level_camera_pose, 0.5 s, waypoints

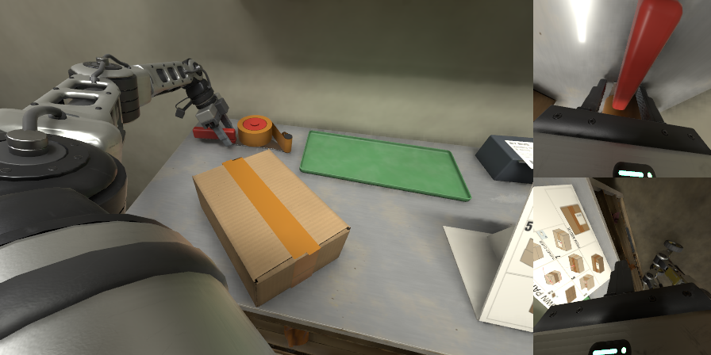R 495 184 -109, 8 97 25, -30 26 -92, 0. L -116 428 630, 43 90 -5, 10 0 100, 54. Base. Head 48 44. Camera 1269, 0 69 72, 100 0 0
R624546223508597525470526408000 L471607407543590495510500600054 B500500500 E500500

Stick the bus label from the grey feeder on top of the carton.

L468602408543590495510500600054
